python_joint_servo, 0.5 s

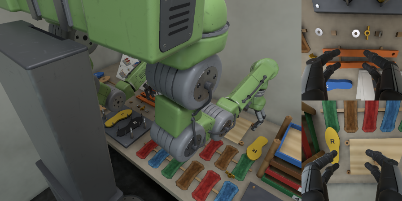R joints 8 0 60 50 125 142 27, 540 -258 116, 0 0 -100, 0 100 0, 68, tips 18 -42 148, 18 42 148, -18 42 148, -18 -42 148. L joints 1 -8 39 81 121 147 29, 473 202 60, 0 0 -100, 1 100 0, 55, tips 19 35 146, 18 -35 146, -18 -36 146, -18 36 146. Torso joints 735. Base. Camera -219 -382 709, 60 54 -59, 66 -75 -1
right.servo_j([0.131, -0.004, 1.047, 0.872, 2.180, 2.471, 0.478])
right.gripper.move(0.068)
right.move_thumb(0.018, -0.042, 0.148)
right.move_index(0.018, 0.042, 0.148)
right.move_middle(-0.018, 0.042, 0.148)
right.move_ring(-0.018, -0.042, 0.148)
left.servo_j([0.014, -0.135, 0.680, 1.416, 2.105, 2.573, 0.505])
left.gripper.move(0.055)
left.move_thumb(0.019, 0.035, 0.146)
left.move_index(0.018, -0.035, 0.146)
left.move_middle(-0.018, -0.036, 0.146)
left.move_ring(-0.018, 0.036, 0.146)
torso.move(0.735)
base.move(0.000, 0.000, 0.000)

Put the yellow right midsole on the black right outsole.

right.gripper.move(0.126)
right.move_thumb(0.018, -0.074, 0.147)
right.move_index(0.018, 0.074, 0.147)
right.move_middle(-0.018, 0.074, 0.147)
right.move_ring(-0.018, -0.074, 0.147)
left.move_thumb(0.019, 0.036, 0.146)
left.move_index(0.018, -0.036, 0.146)
left.move_middle(-0.018, -0.037, 0.146)
left.move_ring(-0.018, 0.037, 0.146)
